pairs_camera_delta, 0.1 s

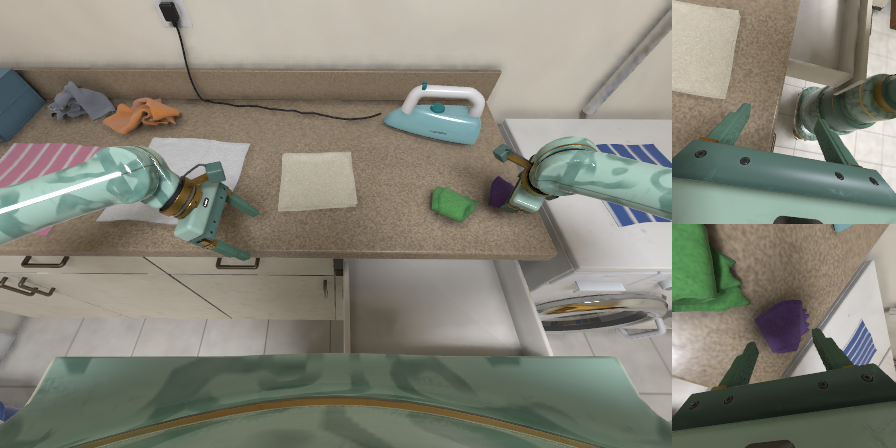R 419 -74 623, 26 8 96, 45 -89 -5, 76. L -177 17 534, 57 43 70, -1 85 -52, 89. Base. Head 0 58. Camera 1460, 0 -53 -85

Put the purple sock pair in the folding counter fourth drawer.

R: position x=+0 y=+2 z=+3 | L: position x=+0 y=+0 z=+0 | base forward=+0 left=+0 turn_left=+0.0
